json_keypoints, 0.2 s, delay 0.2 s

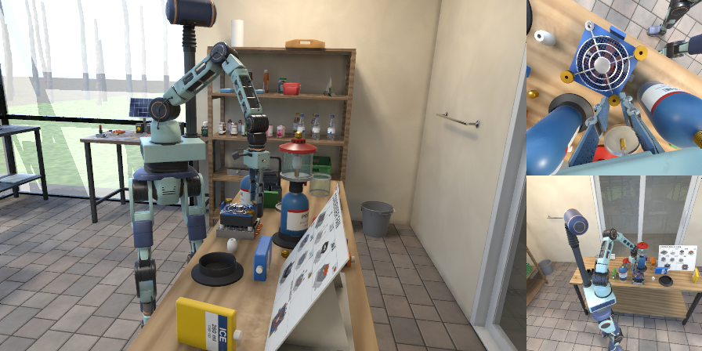R 464 273 124, 0 0 -100, -98 -22 0, 24. Base. Camera 1715 -202 573, -90 36 -26, 37 93 3
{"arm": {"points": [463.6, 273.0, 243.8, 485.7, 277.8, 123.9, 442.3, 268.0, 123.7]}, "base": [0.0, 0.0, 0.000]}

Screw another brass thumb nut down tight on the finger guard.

{"arm": {"points": [463.4, 273.1, 245.8, 483.0, 292.0, 125.7, 444.7, 253.0, 125.8]}, "base": [0.0, -0.1, 0.000]}
